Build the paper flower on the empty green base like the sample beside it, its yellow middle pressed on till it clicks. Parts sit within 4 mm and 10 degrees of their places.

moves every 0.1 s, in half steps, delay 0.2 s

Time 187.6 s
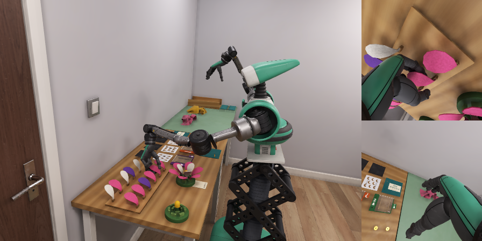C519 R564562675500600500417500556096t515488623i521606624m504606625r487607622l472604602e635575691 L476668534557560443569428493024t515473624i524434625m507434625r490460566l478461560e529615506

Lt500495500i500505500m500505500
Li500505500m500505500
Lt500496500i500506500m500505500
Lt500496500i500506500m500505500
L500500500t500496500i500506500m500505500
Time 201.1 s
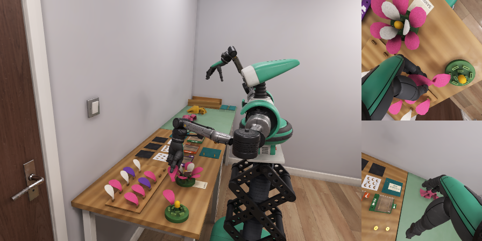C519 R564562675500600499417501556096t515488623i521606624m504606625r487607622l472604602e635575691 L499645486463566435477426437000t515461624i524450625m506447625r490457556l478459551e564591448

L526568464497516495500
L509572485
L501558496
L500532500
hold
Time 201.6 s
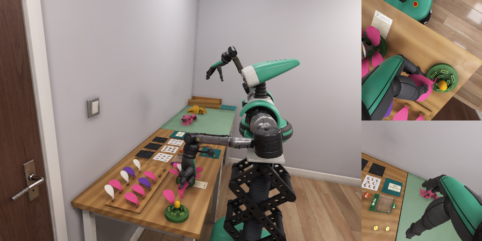C519 R564562675500600500417500556096t515488623i521606624m504606625r487607622l472604602e636575691 L508658475452566442460425447000t515461624i524450625m506447625r490457556l478459551e582586442

L502500500
hold
L500500500502498500500
L496508499510494504500
L492516497515490509500
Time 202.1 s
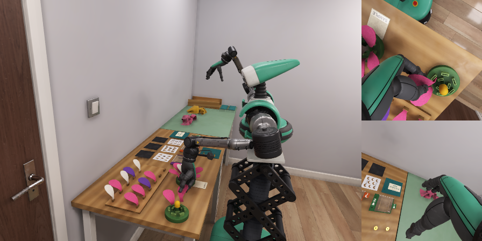C519 R565562675500600500417500556096t515488623i521606624m504606625r487607622l472604602e635575691 L509661475452566442460425447000t515461624i524450625m506447625r490457556l478459551e581587442

L494516497511492506500
L498512498
L498508500502500500500
hold
L496502501502500502500
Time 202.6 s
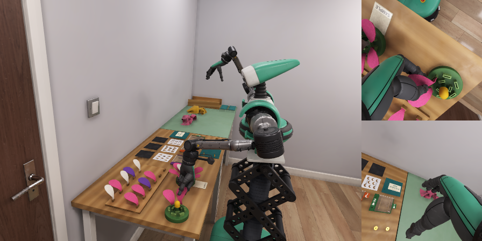C519 R565562675500600500417500556096t515488623i521606624m504606625r487607622l472604602e635575691 L507664475453569445466428439000t515461624i524450625m506447625r490457556l478459551e582586442

L496502501501500504500
L502502500506500513500
L509504495510500522500e548490492
L515510492513500529500e562486492
L515512494513500529500e560486494
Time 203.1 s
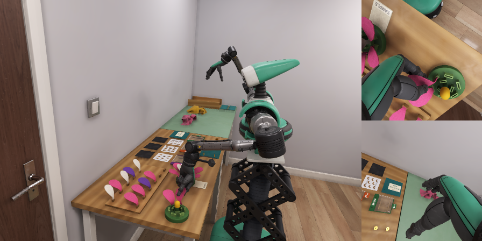C519 R564562675500600500417501556096t515488623i521606624m504606625r487607622l472604602e635575691 L507665475449567447471428437000t515461624i524450625m506446625r490457556l478459551e584586442

L511510496509500518500
hold
hold
L500500500
Lt500494498i499503499m500502499
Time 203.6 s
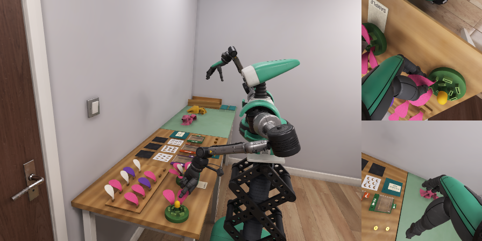C519 R565562675500600500417500556096t515488623i521606624m504606625r487607622l472604602e636575691 L509667474438562452482429432000t514461624i524450625m506446625r490457556l478459551e594583441

Lt500498500i500501500m500501500
Lt500501500i500499500m500499500
Lt500501500i500499500m500499500
Lt500502500i500498500m500498500
Lt500502500i500497500m500497500
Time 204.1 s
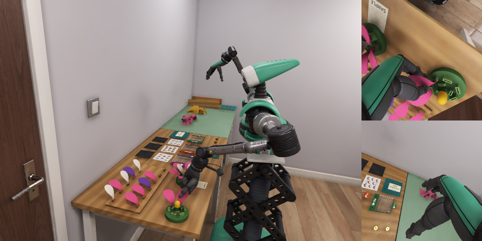C519 R565562675500600500417500556096t515488623i521606624m504606625r487607622l472604602e635575691 L509667474438562451482429432000t514463625i524449625m506446626r490457556l478459551e595583441

Lt500505500i500492500m500494500r500501501l500501501
Lt501508500i500488500m500491500r500501502l501502503
Lt501506500r500502506l501502505
Lr500501504
hold
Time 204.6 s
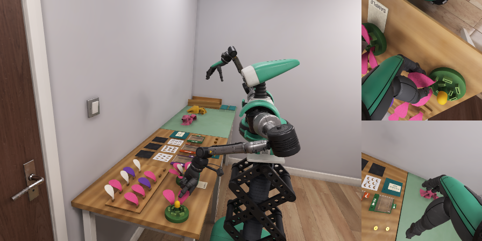C519 R564562675500600500417500556096t515488623i521606624m504606625r487607622l472604602e635575691 L509667474438562451482429432015t515469625i524439625m506438625r490458558l479460553e594583441

Lr500502503l500500502
L502498500r500502503
L512494502508500499500r500501503l500500502
L522490500514500498500r500500502l500500502
L534492492517500497500
L546498481515500494500r500499501
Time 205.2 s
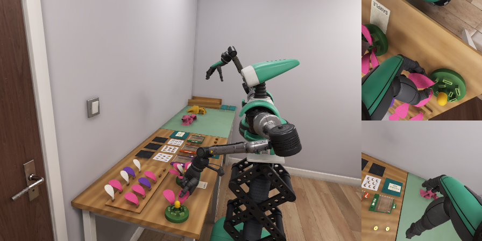C519 R564562675500600500417500556096t515488623i521606624m504606625r487607622l472604602e635575691 L510666474439564454482431429020t515471625i524436625m506435626r490461564l479461558e596583441

L551502474514500492500r500499501
L549494474513500494500
L531456483511500496500e561486512
L511416494509498495500e553494511
L488400512507488495500e522502504
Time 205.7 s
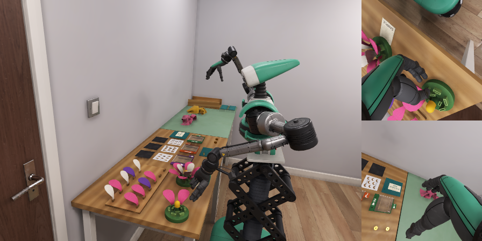C519 R564562675500600500417500556096t515488623i521606624m504606625r487607622l472604602e635575691 L522665469442572462479442421020t515471625i524436625m506435626r490460566l478461559e609577443

L467412529507474495500
L434446554507452497500
L408478574506434499500
L394496586506424501500
L392498589506420501500
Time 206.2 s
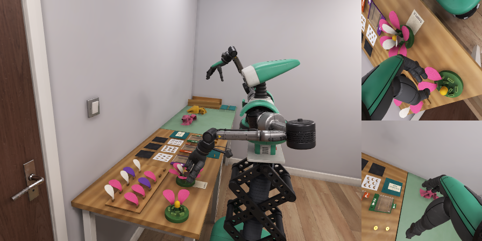C519 R565562675500600500417500556096t515488623i521606624m504606625r487607622l472604602e635575691 L514646476454576455497448415020t515471625i524436625m506435626r490460566l478461559e609577442

L391498591508420503500
L391498591507420505500
L392498589505420507500e344558583
L390496587503420507500e357546600
L390496587503420509500
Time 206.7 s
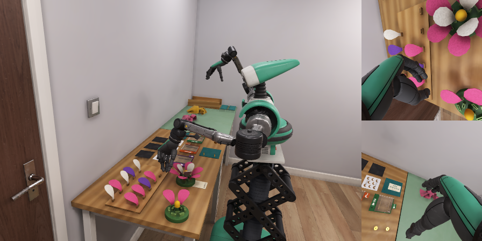C519 R564562675500600500417500556096t515488623i521606624m504606625r487607622l472604602e635575691 L488646498492580441554453430020t515471625i524436625m506435626r490460566l478461559e566591447

L394500586503422509500
L406512575501430508500
L425526558501444508500
L456542533499466506500
L482550513
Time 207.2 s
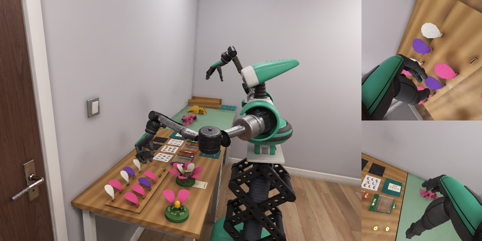C519 R564562675500600500417500556096t515488623i521606624m504606625r487607622l472604602e635575691 L464647518527582449588457478020t515471625i524436625m506435626r490460566l478461559e535600476

L496538501
hold
L500500500
hold
hold
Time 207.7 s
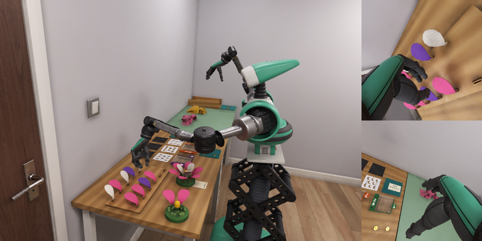C519 R564562675500600500417500556096t515488623i521606624m504606625r487607622l472604602e635575691 L460655521530582452590459486020t515471625i524436625m506435626r490460566l478461559e531604485

Le502512502
Le505532507
Le508548514
L500500500e509552518
Le510550522
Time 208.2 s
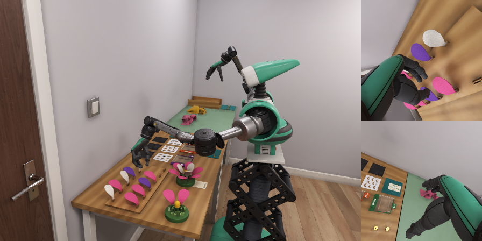C519 R564562675500600500417500556096t515488623i521606624m504606625r487607622l472604602e635575691 L460655521530582452590459486020t515471625i524436625m506435626r490460566l478461559e532606485

Le510550526
Le511548528
Le513548533
Le512544537
Le513542543
